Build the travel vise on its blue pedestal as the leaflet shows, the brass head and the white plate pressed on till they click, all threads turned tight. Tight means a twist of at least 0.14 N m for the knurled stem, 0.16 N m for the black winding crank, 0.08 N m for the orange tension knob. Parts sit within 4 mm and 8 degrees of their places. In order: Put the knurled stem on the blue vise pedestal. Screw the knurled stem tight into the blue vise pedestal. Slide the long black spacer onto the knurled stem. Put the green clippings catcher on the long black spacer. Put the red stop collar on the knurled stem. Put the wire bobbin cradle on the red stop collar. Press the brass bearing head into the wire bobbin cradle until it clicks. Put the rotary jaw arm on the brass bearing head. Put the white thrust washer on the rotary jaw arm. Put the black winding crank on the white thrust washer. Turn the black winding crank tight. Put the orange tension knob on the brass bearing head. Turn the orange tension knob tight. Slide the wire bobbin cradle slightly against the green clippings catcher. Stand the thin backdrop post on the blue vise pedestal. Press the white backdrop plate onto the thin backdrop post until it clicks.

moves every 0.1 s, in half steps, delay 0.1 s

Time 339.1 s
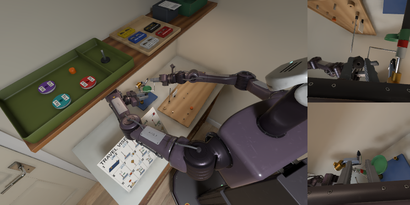C554 R489689438410535527544576548029e625654397 L479695411583527549447510584025e472642323

L459468506496476473500
R504498501 L459468506496476473500
L459468506495476472500
L458468505495476472500
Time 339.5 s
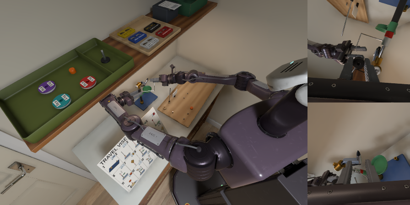C554 R489689438410535527544576548029e624655397 L468688413576512564436526572025e473644323

L459470504496476473500
L463472504495478475500e501508496
L480480501497486486500e496506492
L495490497
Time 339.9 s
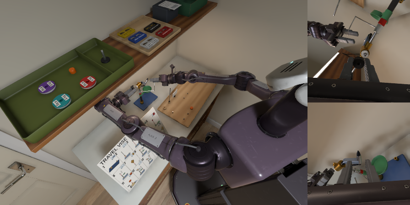C554 R489689438410535527544576548029e624655397 L459683415566500575431542560025e473645323

hold
L508496498500500500500
hold
hold
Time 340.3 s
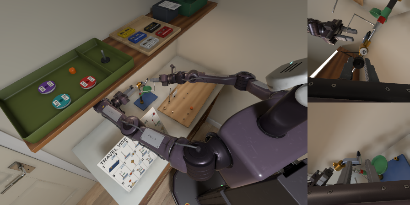C554 R489689438410535527544576548029e624655397 L458682415565500576431542559025e473645322

hold
R506496499
R507496500
hold
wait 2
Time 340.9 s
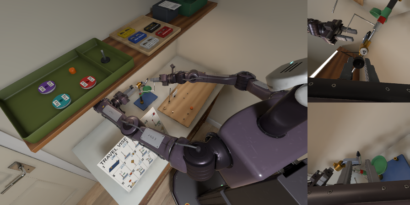C554 R489689438410535527544576548029e624655397 L458682415565500576431542559025e473645323

R491504503
R477508506499500502500
R469510506
R468512508
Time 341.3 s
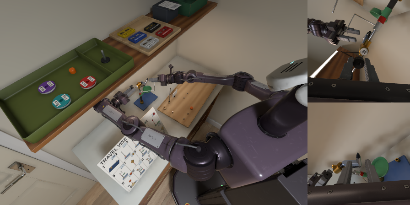C554 R485690440410534527543576548029e621655396 L458682415565500576431542559025e473645323

R473512508
R479508505 L508496496
R483506503
R486504503
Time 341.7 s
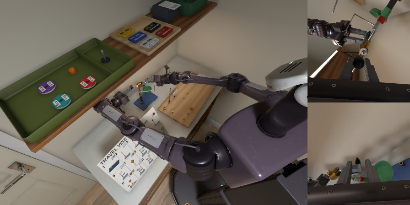C554 R479693442410534526543576548029e612655393 L458682415565500576431542559025e473645323

R494500501
R501498498
hold
R504498498499502502471
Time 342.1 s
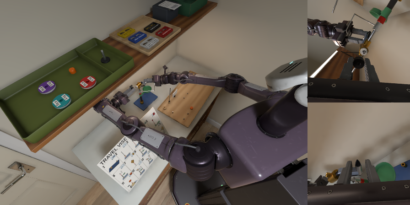C554 R477694442410534527543576548029e608654392 L458682415565500576431542559025e473645323

hold
R504496498500500500500
hold
R504498498
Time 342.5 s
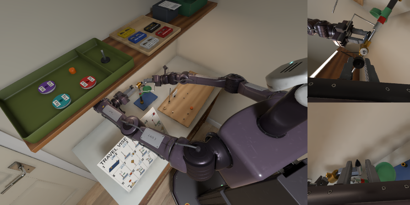C554 R477694442410534527543577547025e608654392 L458682415565500576431542559025e473645323

hold
hold
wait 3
R504494498504500498500
R504492498509500497500
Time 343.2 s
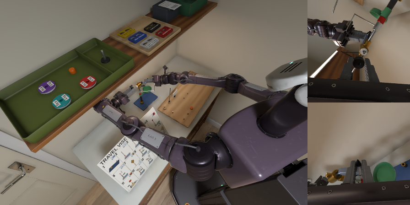C554 R477694442410534527543577547012e608654392 L458682415565500576431542559025e473645323

R503490495509502497500
R503490495508502496500
hold
hold
